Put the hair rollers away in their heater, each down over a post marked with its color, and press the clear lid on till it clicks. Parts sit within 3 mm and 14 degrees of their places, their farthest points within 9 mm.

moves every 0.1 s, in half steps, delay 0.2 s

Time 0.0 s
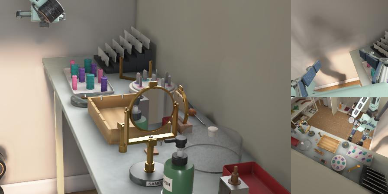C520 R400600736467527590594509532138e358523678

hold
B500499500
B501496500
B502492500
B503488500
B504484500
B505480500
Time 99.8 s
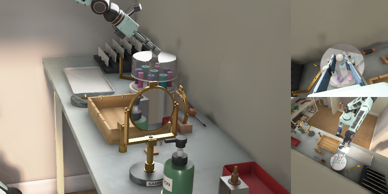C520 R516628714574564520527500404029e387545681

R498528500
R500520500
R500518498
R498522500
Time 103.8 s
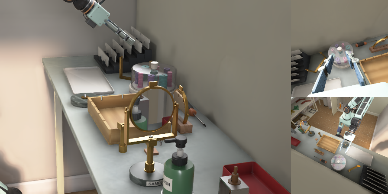C520 R489612706574564520527500404050e359533673

hold
hold
hold
hold
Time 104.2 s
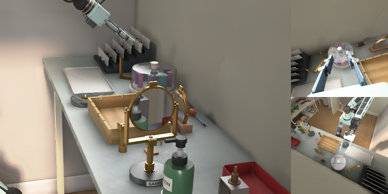C520 R489612706574564520527500404050e359533673

hold
hold
hold
hold
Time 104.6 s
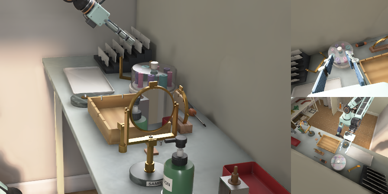C520 R489612706574564520527500404050e359533673

done
